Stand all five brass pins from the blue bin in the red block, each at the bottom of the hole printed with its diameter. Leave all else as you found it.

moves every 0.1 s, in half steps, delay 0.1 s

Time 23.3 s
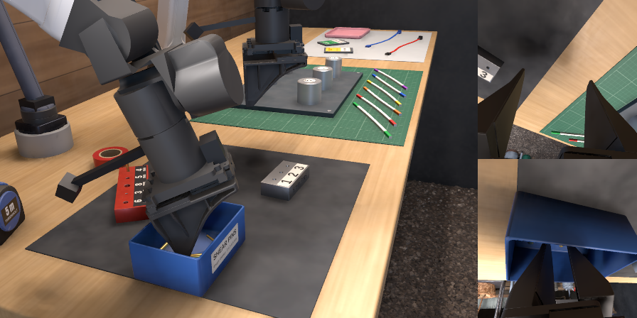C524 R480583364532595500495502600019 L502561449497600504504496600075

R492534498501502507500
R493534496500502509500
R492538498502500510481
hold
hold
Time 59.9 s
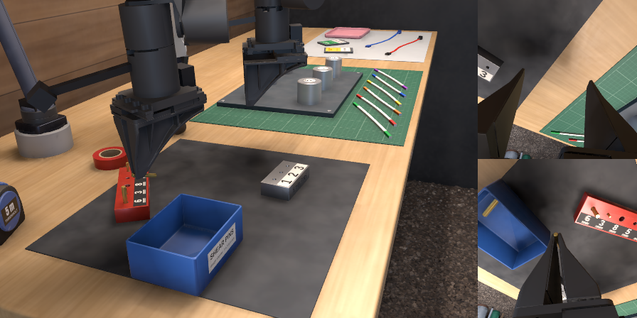C524 R463564382500600498439502579004 L502561449497600504504497600075

R435514564482542531509
R435532564484544532509
R440552557487542531509
R445564553489540530509
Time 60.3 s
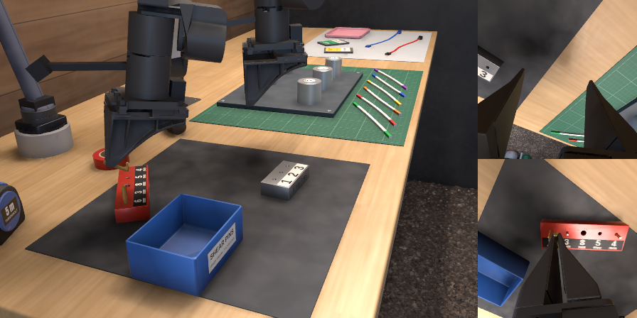C524 R450568396477597489468503595004 L502561449497600504504497600075

R452562543493532528509
R466546532496522521509
R481528520499512511509
R490516511500506504509
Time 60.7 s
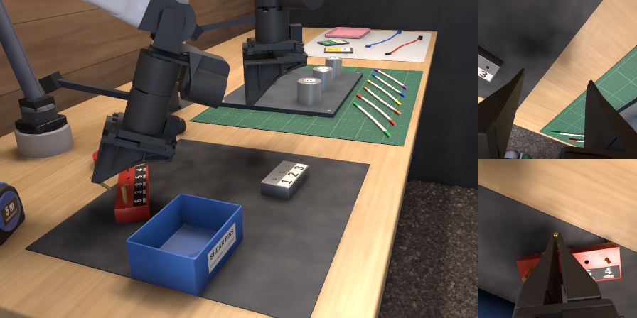C524 R443576401464593491483503598004 L502561449497600504504497600075

R495512506500502504509
R497510505501500503509
R497508505501500503509
R497508505501500503509
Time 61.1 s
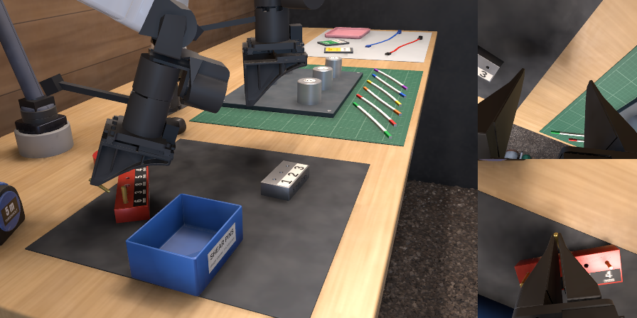C524 R443576402463592490484504599004 L502561449497600504504497600075

R498508508501500503509
R498508508501500503509
R497508505501500503509
R500506504502500501509
R506510505501498503509
R513512506503496504509
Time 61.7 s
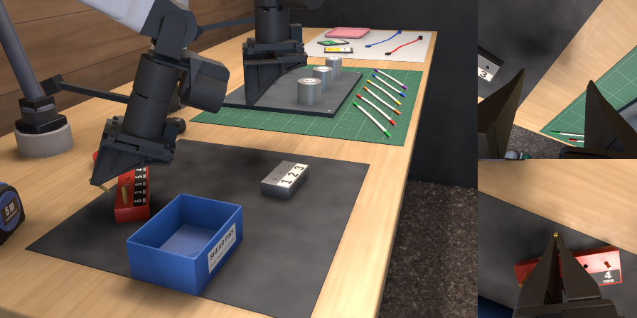C524 R443577402463592490484504599004 L502561449497600504504497600075

R523510507502496501509
R528506507502498496509
R524498505502500496509
R522492504502500496509
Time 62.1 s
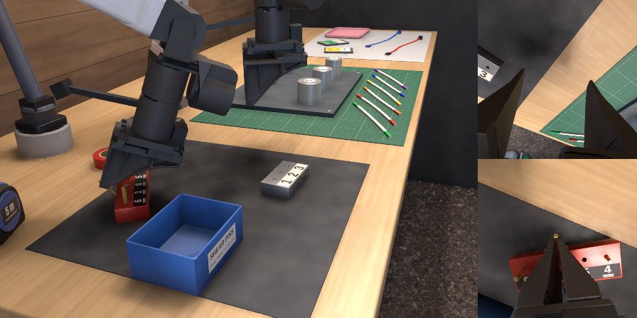C524 R446578402463593490483503598004 L502561449497600504504497600075

R530486506502498487509
R537482507504498479509
R531484504504500473500
R528484507504500464500
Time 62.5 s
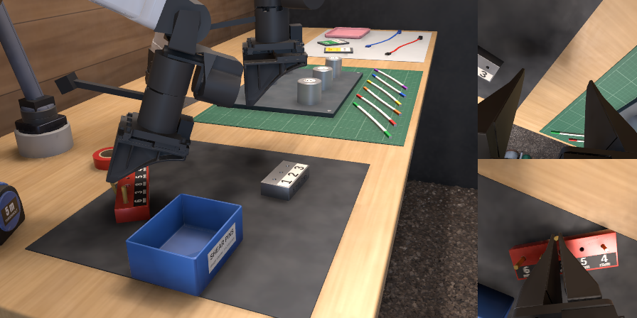C524 R449576403467594491483503598005 L502561449497600504504497600075

R524484505506500456500
R521486504507500454509
R516490504507500454500
R510492503504500455500
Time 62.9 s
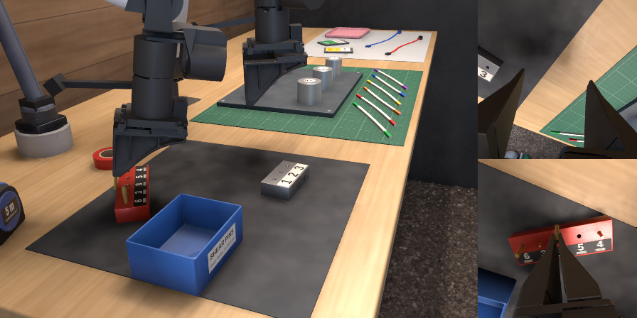C524 R452574404490599496484502599005 L502561449497600504504497600075

R506492501504500455500
R508492502506500456500
R508492502504500469500
hold
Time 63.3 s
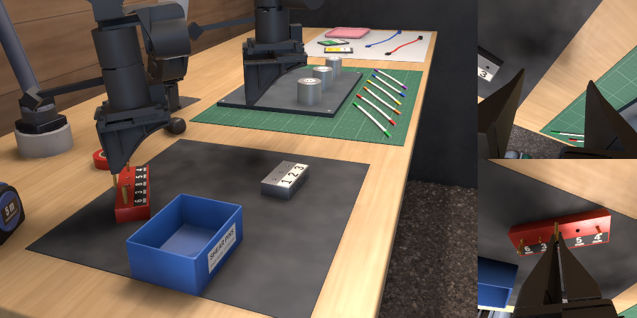C524 R451573404512599500485502599005 L502561449497600504504497600075

R508496502
R502498501498500495500
hold
hold
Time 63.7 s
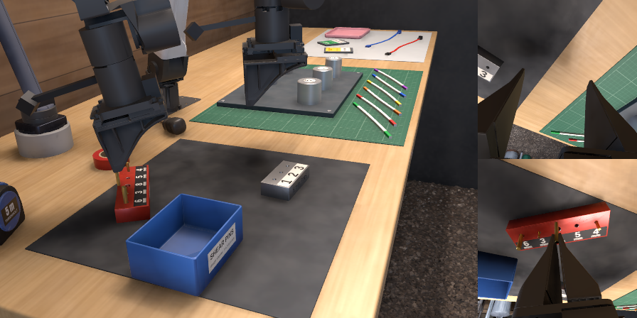C524 R452573404518598501484502599005 L502561449497600504504497600075

R501498503498500495490
R497498505499500493500
R497498519498500495500
R504496529496502498500
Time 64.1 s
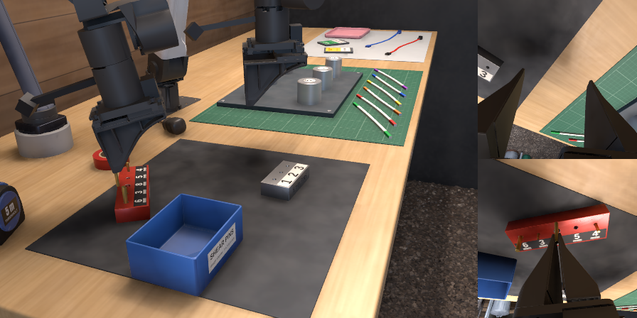C524 R452573405519598501484502599004 L502561449497600504504497600075

R515496532
R527498527
R528504521497500496500
R524506514
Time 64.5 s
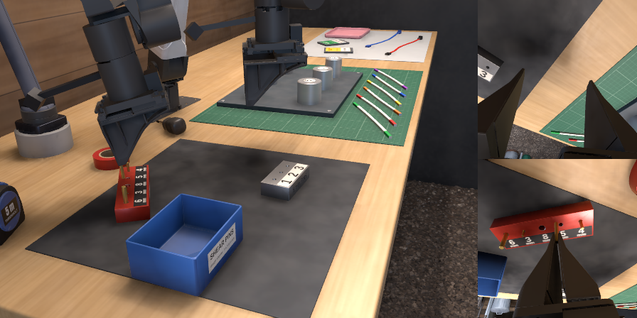C524 R454573410520598500485503599004 L502561449497600504504497600075

R518504509
hold
hold
R503500499
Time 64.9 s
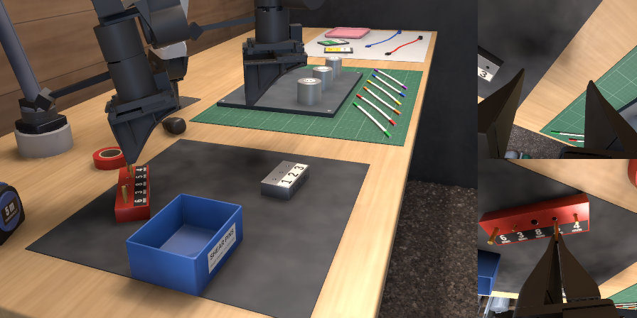C524 R456573411520598500484504599004 L502561449497600504504497600075

R500498496497502501500
R497498496
hold
hold
R502498496
R503496495496502498500
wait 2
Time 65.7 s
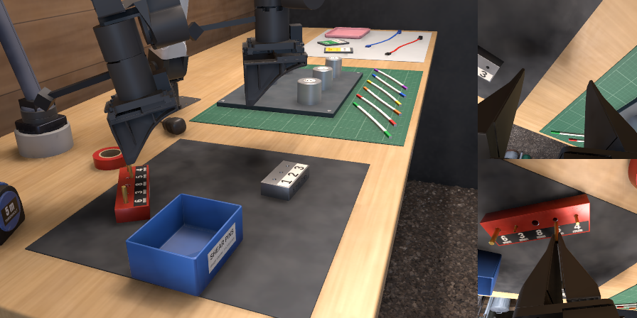C524 R456573411520598499485504599004 L502561449497600504504497600075

hold
R501496503501500498500
R500496504503500499500
hold
R500496504503500499500
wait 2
R499506502501500503500
R497516501499500506500
R496522503500500509500
R497526501
R495526502500500509500
hold
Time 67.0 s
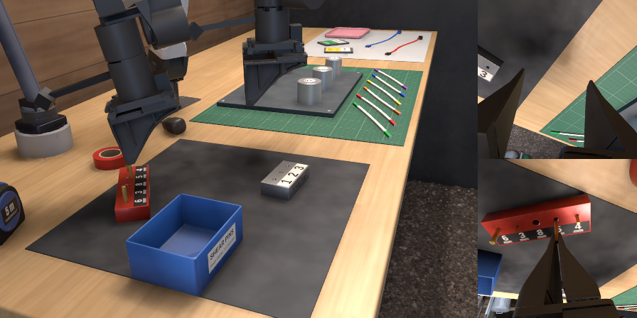C524 R456573411519598499485504599004 L502561449497600504504497600075

hold
R500502500500500500500
R504482500504500493500
R505478498
R504480500504500493500
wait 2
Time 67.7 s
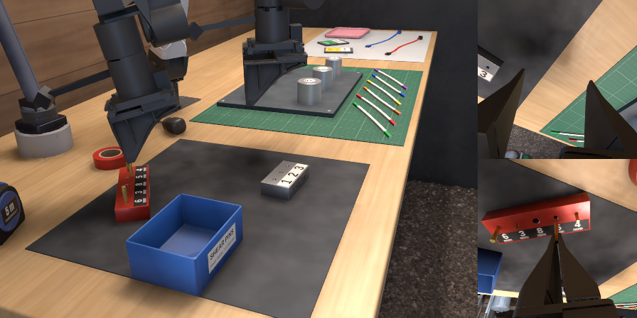C524 R456572410521598499485504599004 L502561449497600504504497600075

hold
R501500498503500504500
R499510497502498510500
R501512498502498510500
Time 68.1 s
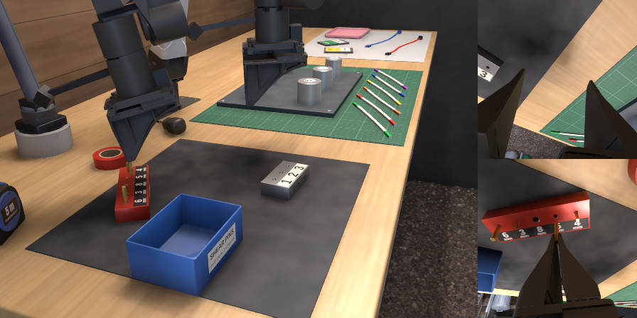C524 R456572410519598500485503599004 L502561449497600504504497600075

hold
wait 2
R501500503
R500500504504498502500
hold
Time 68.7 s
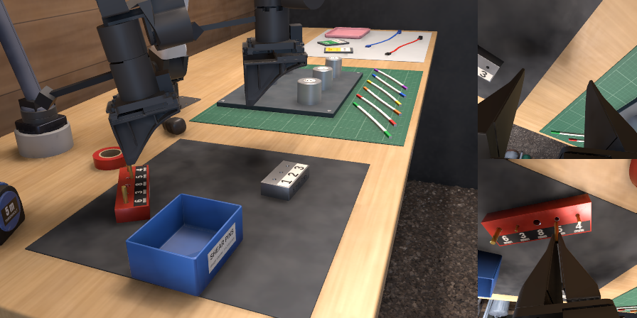C524 R456573410517599500484503599004 L502561449497600504504497600075

R499500502
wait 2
R500510500500500504500
R498518499499500506500
R498522499498500508500
